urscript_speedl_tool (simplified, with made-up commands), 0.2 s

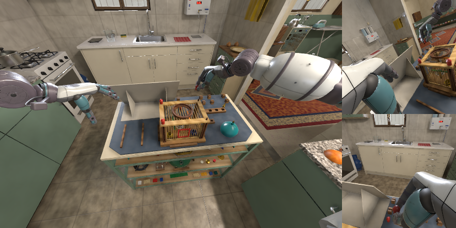R 163 368 585, -51 86 -3, -7 -1 100, 3, tips 22 41 153, 24 73 155, 9 56 79. L -297 349 377, 26 96 15, -46 25 -85, 119, tips 21 14 152, 30 -129 154, 5 -130 155. Base. Head -14 46. Camera 628, 0 72 70, 100 0 0

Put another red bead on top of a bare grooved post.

right: speedl(in_tool([0.017, -0.141, -0.058, -0.18, -0.01, 0.36]), a=5)
right: rq_move(254)
right: set_thumb([0.000, 0.000, 0.000])
right: set_index([0.000, 0.000, 0.000])
right: set_middle([0.000, 0.000, 0.000])
left: speedl(in_tool([0.000, 0.000, 0.000, 0.00, 0.00, 0.00]), a=5)
left: rq_move(0)
left: set_thumb([0.000, 0.000, 0.000])
left: set_index([0.000, 0.000, 0.000])
left: set_middle([0.000, 0.000, 0.000])
set_base([0.000, 0.000, 0.00])
set_head([0.00, 0.00])
